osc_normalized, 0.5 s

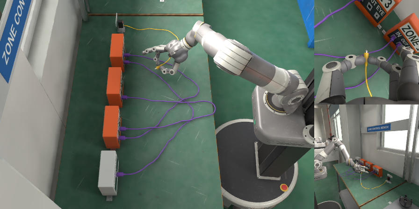R 612 -189 919, 66 20 -72, 63 -68 39, 5, tips 0 -16 158, 30 94 176, 0 12 161, -30 95 176. Camera 547 765 2192, 4 -50 -87, -100 -8 1

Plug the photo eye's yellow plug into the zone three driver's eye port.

[0.257, 0.257, 0.005, -0.153, -0.094, -0.537, 1.00, 0.000, 0.000, 0.000, 0.000, 0.000, 0.000, 0.000, 0.000, 0.000, 0.000, 0.000, 0.000]
